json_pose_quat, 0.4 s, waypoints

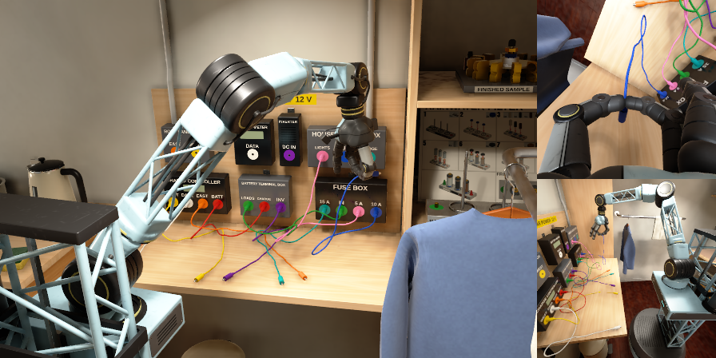R 622 -456 313, 10 -11 -99, 79 61 1, 0, tips 0 -13 158, 30 94 176, 0 6 161, -30 95 176. Base. Camera -755 -720 836, 87 34 -35, 35 -94 -5
{"arm": {"position": [0.622, -0.456, 0.313], "rotation": [0.068, 0.442, 0.894, -0.026], "gripper": 0.000, "thumb": [0.000, -0.013, 0.158], "index": [0.030, 0.094, 0.176], "middle": [0.000, 0.006, 0.161], "ring": [-0.030, 0.095, 0.176]}, "base": [0.000, 0.000, 0.000]}

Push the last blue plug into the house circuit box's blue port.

{"arm": {"position": [0.660, -0.420, 0.325], "rotation": [0.074, 0.200, 0.977, -0.023], "thumb": [0.000, 0.007, 0.143], "middle": [0.000, -0.026, 0.135], "ring": [-0.030, 0.095, 0.175]}}
